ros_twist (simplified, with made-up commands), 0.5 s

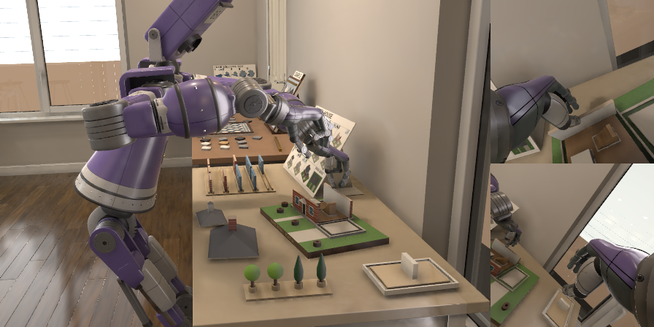R 420 -409 317, 40 14 -91, 85 31 43, 34, tips 15 22 124, 24 71 126, 6 71 126, -10 40 66. L 581 -60 107, 5 -6 -100, -97 -24 -3, 13, tips 15 -33 125, 24 -60 126, 6 -61 126, -10 -41 66. Base. Camera 145 -1501 592, 10 96 -27, 99 -11 -2

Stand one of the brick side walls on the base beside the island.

right_twist: {linear: {x: 0.000, y: 0.000, z: 0.000}, angular: {x: 0.00, y: 0.00, z: 0.00}}
right_gripper: {position: 0.034}
right_thumb: {thumb_x: 0.000, thumb_y: 0.000, thumb_z: 0.000}
right_index: {index_x: 0.000, index_y: 0.000, index_z: 0.000}
right_middle: {middle_x: 0.000, middle_y: 0.000, middle_z: 0.000}
right_ring: {ring_x: 0.000, ring_y: 0.000, ring_z: 0.000}
left_twist: {linear: {x: 0.000, y: 0.000, z: 0.019}, angular: {x: 0.00, y: 0.00, z: 0.00}}
left_gripper: {position: 0.013}
left_thumb: {thumb_x: 0.000, thumb_y: 0.000, thumb_z: 0.000}
left_index: {index_x: 0.000, index_y: 0.000, index_z: 0.000}
left_middle: {middle_x: 0.000, middle_y: 0.000, middle_z: 0.000}
left_ring: {ring_x: 0.000, ring_y: 0.000, ring_z: 0.000}
cmd_vel: {linear: {x: 0.000, y: 0.000}, angular: {z: 0.000}}
